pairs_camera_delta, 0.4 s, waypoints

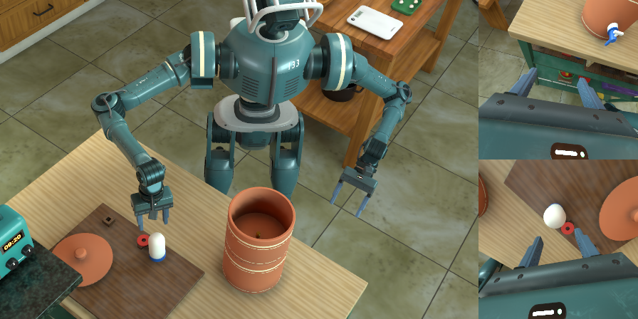R -252 184 1719, -7 71 70, -92 22 -31, 62. L 340 153 1885, -45 89 6, -84 -45 30, 80. Base. Camera 1571, 8 -66 -75

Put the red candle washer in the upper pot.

R: position x=-42 y=+22 z=+46 rotation rx=+4.5 ry=-3.4 rz=-0.5 | L: position x=+0 y=+0 z=+0 | base forward=+0 left=+0 turn_left=+0.0
